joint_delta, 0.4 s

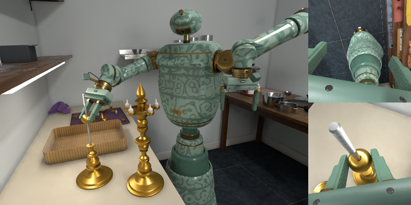R joints 78 16 -65 81 62 -88 -106, 670 -54 269, 70 12 -71, 17 -99 0, 39. L joints 25 124 -21 144 134 -78 95, 257 365 284, -1 -1 -100, 57 -82 0, 110. Torso joints 357. Base. Camera 1003 593 523, -71 -64 -28, -66 75 -3

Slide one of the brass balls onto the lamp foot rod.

R432499464471403602489461 L501500499500500500500500 B500500500
